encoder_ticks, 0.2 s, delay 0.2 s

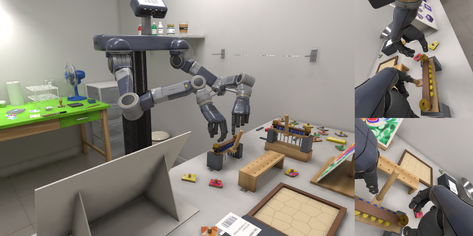R joints 18 59 -68 81 22 -86 60, 595 -73 144, 0 0 -100, 98 -18 0, 36, tips 15 21 124, 24 72 125, 6 72 125, -10 40 66, -21 39 60. L joints 24 62 -59 65 73 -72 -39, 596 72 146, 0 0 -100, -42 91 0, 65, tips 15 7 125, 18 -101 125, 6 -45 86, -10 -40 66, -22 -39 59. Torso joints 612. Base. Camera 1140 -816 509, -69 66 -29, 69 72 -1
2255,2719,1273,2972,2303,1074,2732,36,15,21,124,24,72,125,6,72,125,-10,40,66,-21,39,60,2325,2751,1372,2782,2881,1229,1608,65,15,7,125,18,-101,125,6,-45,86,-10,-40,66,-22,-39,59,612,0,0,2048

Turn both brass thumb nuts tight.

2255,2719,1273,2972,2303,1074,2732,36,15,20,125,24,73,125,6,71,125,-10,40,66,-22,39,59,2325,2751,1372,2782,2881,1229,1608,71,15,12,123,15,-105,124,6,-44,74,-10,-40,66,-21,-39,59,612,0,0,2048
